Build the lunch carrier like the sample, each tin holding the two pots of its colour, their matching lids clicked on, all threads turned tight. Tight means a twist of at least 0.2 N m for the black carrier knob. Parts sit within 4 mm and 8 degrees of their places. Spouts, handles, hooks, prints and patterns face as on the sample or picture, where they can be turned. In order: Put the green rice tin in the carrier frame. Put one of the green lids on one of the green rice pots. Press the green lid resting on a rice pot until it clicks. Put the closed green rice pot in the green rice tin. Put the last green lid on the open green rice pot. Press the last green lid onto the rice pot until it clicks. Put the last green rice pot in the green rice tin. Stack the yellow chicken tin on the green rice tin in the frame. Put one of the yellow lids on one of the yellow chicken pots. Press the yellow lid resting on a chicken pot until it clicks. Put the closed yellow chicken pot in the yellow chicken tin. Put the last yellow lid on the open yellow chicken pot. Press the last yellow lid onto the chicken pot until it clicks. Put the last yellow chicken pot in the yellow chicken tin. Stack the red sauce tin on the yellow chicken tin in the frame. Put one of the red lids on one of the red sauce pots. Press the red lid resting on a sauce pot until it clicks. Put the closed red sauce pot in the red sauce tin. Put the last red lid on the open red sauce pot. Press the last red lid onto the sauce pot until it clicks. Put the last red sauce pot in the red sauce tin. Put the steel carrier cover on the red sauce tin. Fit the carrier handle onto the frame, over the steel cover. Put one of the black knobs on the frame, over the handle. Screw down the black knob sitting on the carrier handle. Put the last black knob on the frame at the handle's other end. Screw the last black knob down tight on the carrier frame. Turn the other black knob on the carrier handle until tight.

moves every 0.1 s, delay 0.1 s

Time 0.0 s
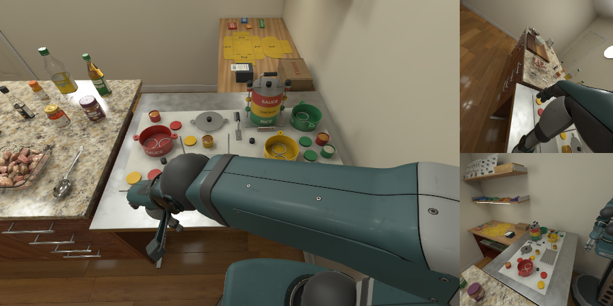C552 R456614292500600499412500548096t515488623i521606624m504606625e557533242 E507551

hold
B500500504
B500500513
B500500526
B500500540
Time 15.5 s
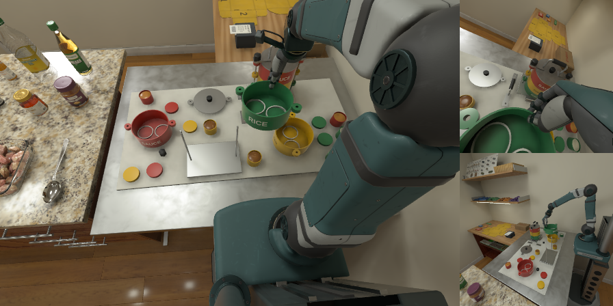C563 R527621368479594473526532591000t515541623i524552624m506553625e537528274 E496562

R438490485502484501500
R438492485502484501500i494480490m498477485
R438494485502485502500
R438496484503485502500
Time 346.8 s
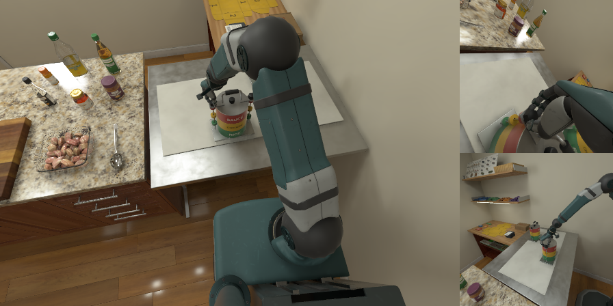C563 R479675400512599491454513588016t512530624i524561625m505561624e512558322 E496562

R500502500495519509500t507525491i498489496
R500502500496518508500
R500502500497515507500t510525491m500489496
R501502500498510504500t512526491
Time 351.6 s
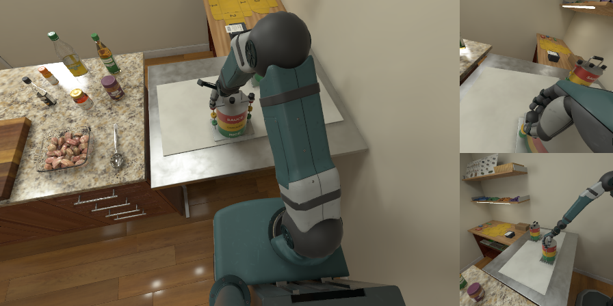C563 R479675400460592494522516596031t514523624i524568625m506570625e516555322 E496562

Rt501500500i500501500m500501500
hold
hold
R498499500500489493500
R497499501501477485500
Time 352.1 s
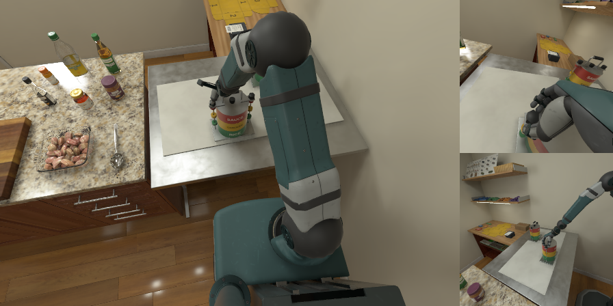C563 R479675400460592494522516596034t515522624i524571625m506571625e516555322 E496562

R495499501501469481500
R495499500501466480500
R495499499503464480500
R496499499505463481500
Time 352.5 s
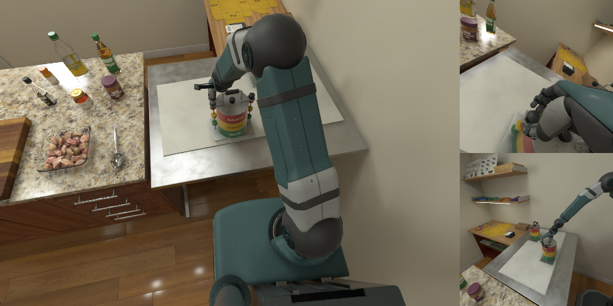C563 R479675400488598484487514598034t515522624i524571625m506571625e514557322 E496562

R496500498508463482500
R496500497510463483500
R498500496511467485500
R499500496511473488500t500506500i500495500m500494500
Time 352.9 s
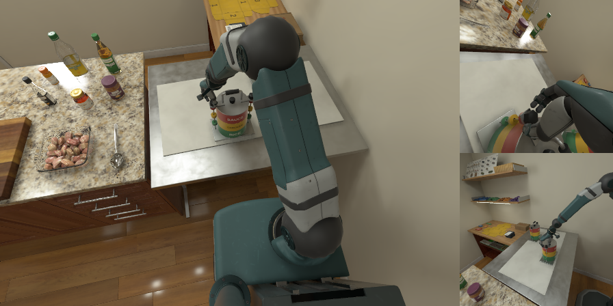C563 R478675400520598497443514581034t515522624i524571625m506571625e512557322 E496562

R500501497507484493500t500512500i500489500m500488500
R499502499t500506500i500494500m500495500
R499502500501499500500t501511497i499495499m500496498
Rt503527489i498489496m500489494
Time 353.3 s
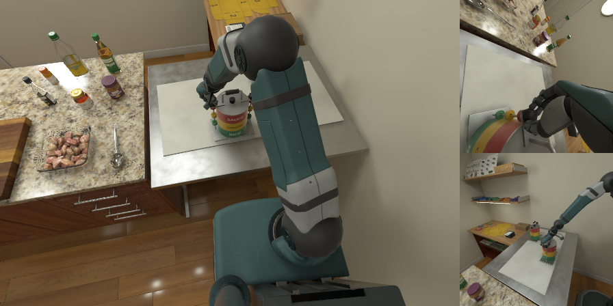C563 R479675399529595513425514565020t515529625i524564625m506564626e511556321 E496562

R500500499500500500500t506542478i497482492m499482490
Rt505542477i497481492m499480490
R499500501t505542477i497480492m499478489
R499500501499501501500
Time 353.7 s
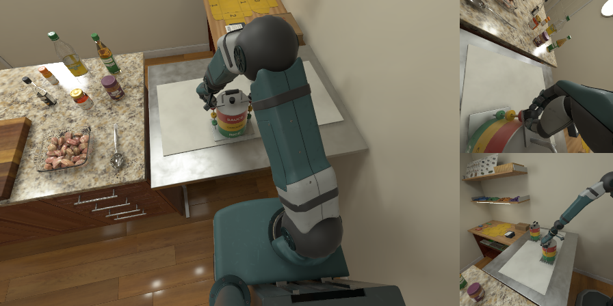C563 R478675399529595513425514565016t516532623i524562624m506564624e511556321 E496562

R500500501497507503500m498479490
R500500501494513505500t504540479i496483493m496480490
R500500502492517507500t503537482i496485495m496481492
R501501503491520508500t504534484i497487495m497483492
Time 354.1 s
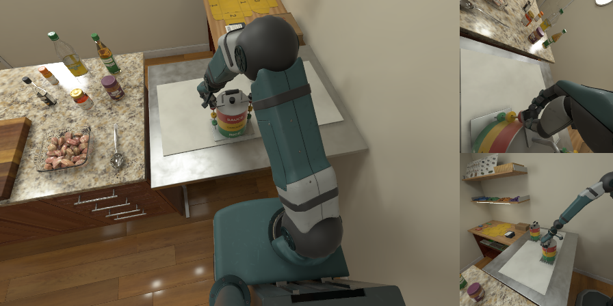C563 R478675399525597505433514573016t515531624i524561624m508564624e511557321 E496562

R502501504492521509500t506533485i498488496m498483493
R503501504493521509500t507531486i498490496m498484493
R503501503494521509500t509530487i498492497m498484494
R505501504495522510500t511530488i498494498m498485495
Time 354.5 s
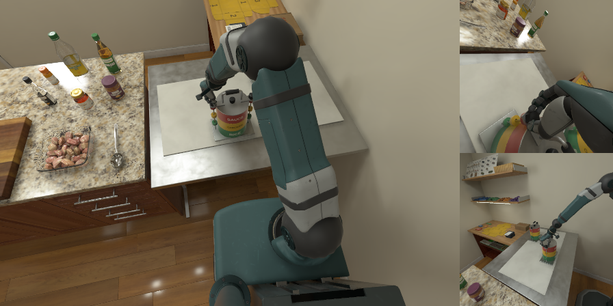C563 R478675400512599491453514587016t509531623i524558624m507565624e512558323 E496562

R506502504495523510500t513530488
R507502503496522510500
R507502503497521510500t517530488i499496498
R507502502498518509500m499483494
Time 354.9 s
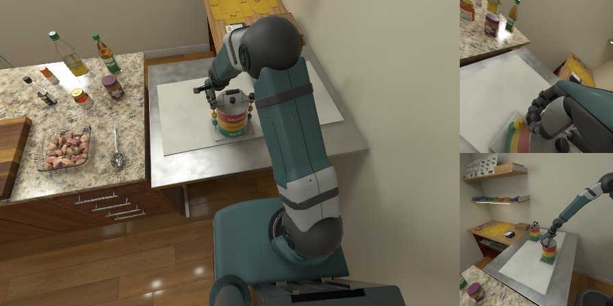C563 R478675400495599485478514597016t505531623i524558624m505566625e513557323 E496562

R505502502498512506500t519529488i498493497
Rt517529488i497490496
R500501501t517530487i497488495m500484493
Rt518531486
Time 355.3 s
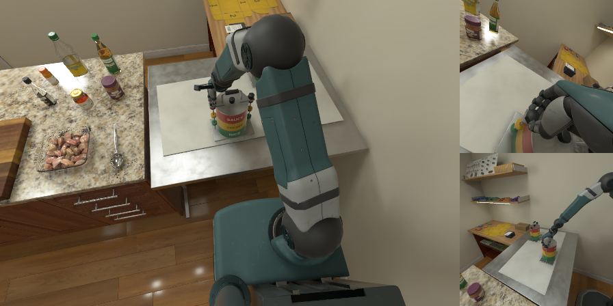C563 R479675400486598485490514598015t508532623i524561624m505564625e514557323 E496562

Rt514525491i498490497m501487495
Rt505509498i499497499m501496498
R500500501t500499500i500501500m500501500
Rt500497500i500503500m499503500
R500500501t501495500i500505500m499505500
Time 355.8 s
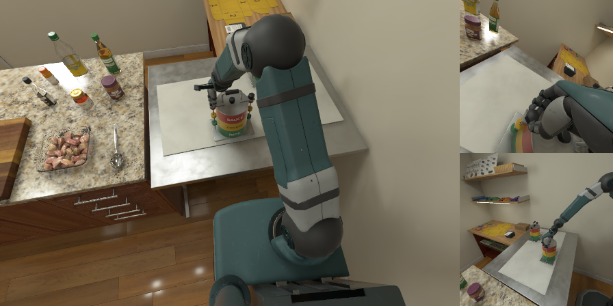C563 R479675400486598484490514598017t507531623i524562625m505565625e514557323 E496562

R500500501500500500500t505491501i500509500m501509500
Rt508491501i500506500m502505500
R501500501t507495501i500504501m502501500
Rt504499501
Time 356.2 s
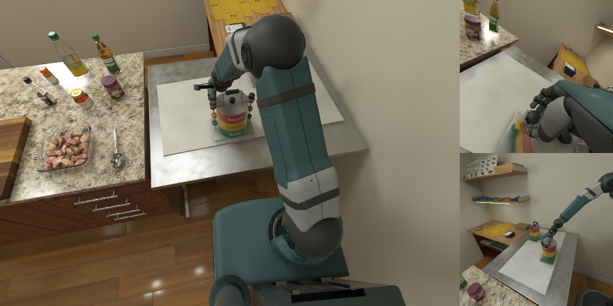C563 R479675400486598484490514598033t511523624i524570625m505573625e514557323 E496562

R501500500
hold
R500498500t500501500
R500489500
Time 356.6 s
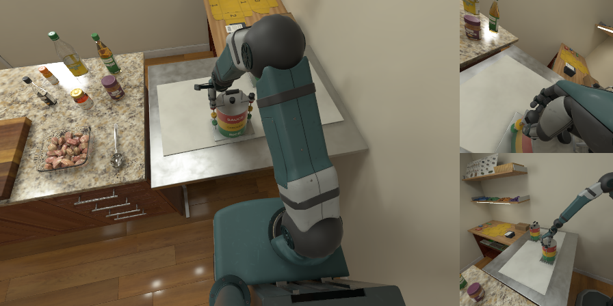C563 R479675400486598484490514598034t515522625i524571626m506571625e514557323 E496562

R499479499500499500500t500495500i499505500m500506501
R491471497502494498500t500483500i499517500m500518500
R482467495505489497500t500481500i500519500m500520500
R472464493507484496500
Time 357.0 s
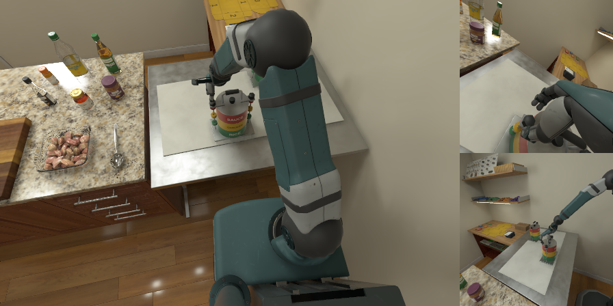C563 R477666400488598486485513598055t515512625i524582626m506583626e515553319 E496562

R468461491508482496500
R468459491508482496500
R470460492507484496500t500499500
R476468494506487497500
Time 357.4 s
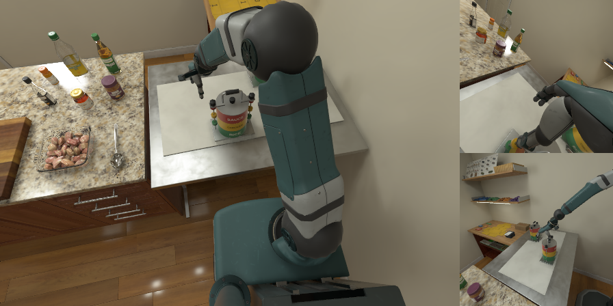C563 R465650397497600495462503593074t515502625i524591626m506592625e513547311 E496562

R482477495504491498500
R490488497502495499500
hold
hold
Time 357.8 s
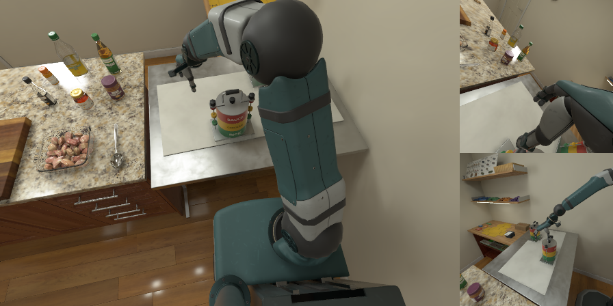C563 R459642396500600500452500588074t515502625i524591626m506592625e513544306 E496562

R500501500500500500500
hold
hold
hold
hold
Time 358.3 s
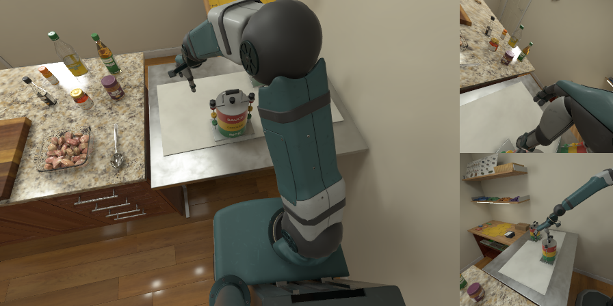C563 R459642396500600500452500588074t515502625i524591626m506592625e512544306 E496562

hold
hold
hold
hold
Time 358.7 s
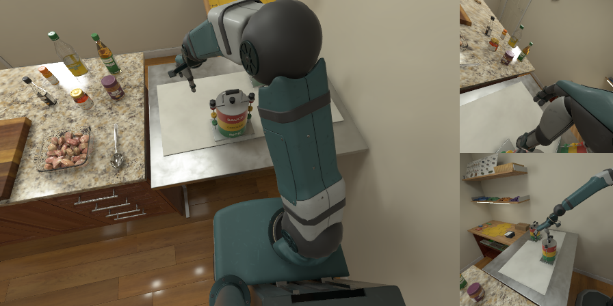C563 R459642396500600500452500588074t515502625i524591626m506592625e512544306 E496562

hold
hold
hold
hold
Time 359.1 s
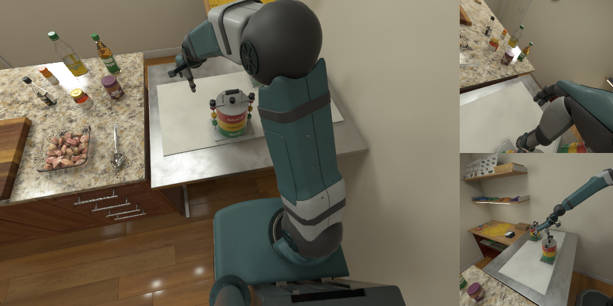C563 R459642396500600500452500588074t515502625i524591626m506592625e512544306 E496562

done
